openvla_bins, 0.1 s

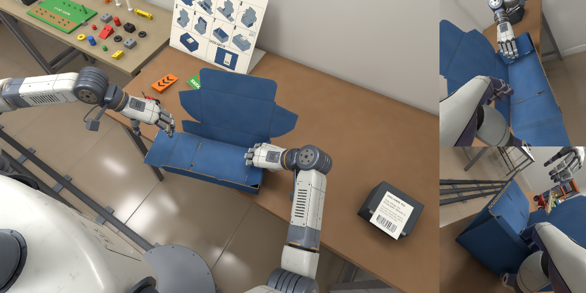R 134 63 852, -3 20 98, -96 -27 3, 37, tips 15 24 123, 20 77 125, 4 76 125, -13 72 121, -28 72 109. L -202 -42 788, 7 49 87, -100 0 9, 87, tips 15 5 124, 21 -98 125, 4 -98 126, -12 -98 122, -27 -97 106. Base. Camera 1588, -5 -50 -86

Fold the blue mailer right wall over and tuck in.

128 128 128 128 128 128 60 128 128 128 128 127 128 128 128 128 128 128 128 128 128 128 140 141 123 128 130 134 233 128 128 128 128 128 128 128 128 128 128 128 128 128 128 128 128 128 128
